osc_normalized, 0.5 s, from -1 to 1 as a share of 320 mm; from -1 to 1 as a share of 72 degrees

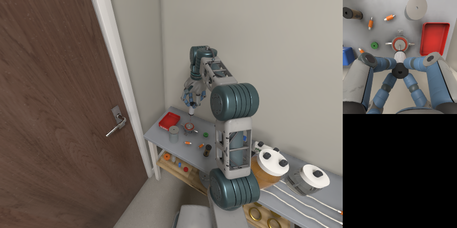R 594 265 234, 0 0 -100, 84 54 0, 26, tips 0 -22 157, 23 0 157, 0 23 157, -22 0 157. Base. Camera 17 190 722, 67 23 -71, 33 -95 0

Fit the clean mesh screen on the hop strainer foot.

[0.002, -0.002, -0.028, 0.000, 0.000, 0.000, 0.86, 0.000, 0.000, 0.000, 0.000, 0.000, 0.000, 0.000, 0.000, 0.000, 0.000, 0.000, 0.000, 0.000, 0.000, 0.000]
